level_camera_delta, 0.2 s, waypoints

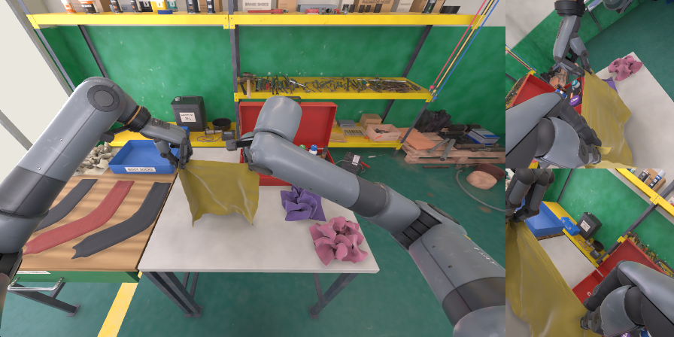R -6 356 409, -4 100 1, -28 -2 96, 0, tips 15 43 124, 24 51 125, 6 50 124, -14 43 57. L -205 345 404, -1 100 1, -96 0 -28, 0, tips 16 -39 125, 24 -52 125, 6 -50 124, -14 -43 56. Base. Head 0 42. Camera 1461, 0 67 74, 100 0 0

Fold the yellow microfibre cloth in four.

R499492498499495497500t507536480i498479490m500484490r500500500 L500502497500503500500t507459479i498523489m500517489r500500500 B500500500 E499500
